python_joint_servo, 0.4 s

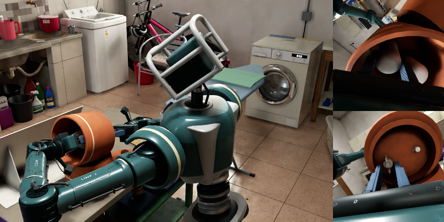R joints 44 42 -64 108 -13 34 -91, 397 24 217, -2 97 23, 97 7 -24, 29. L joints 87 75 -93 114 -17 51 130, 395 147 247, 0 -97 -24, 81 14 -57, 48. Torso joints 416. Base. Camera -447 901 865, 50 -76 -41, -84 -55 0
right.servo_j([0.772, 0.734, -1.113, 1.894, -0.234, 0.600, -1.581])
right.gripper.move(0.029)
left.servo_j([1.514, 1.302, -1.620, 1.983, -0.292, 0.887, 2.276])
left.gripper.move(0.048)
torso.move(0.416)
base.move(0.000, 0.000, 0.000)

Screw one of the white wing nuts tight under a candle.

right.servo_j([0.788, 0.705, -1.128, 1.900, -0.246, 0.562, -1.567])
left.servo_j([1.511, 1.302, -1.619, 1.983, -0.289, 0.887, 2.271])
left.gripper.move(0.046)
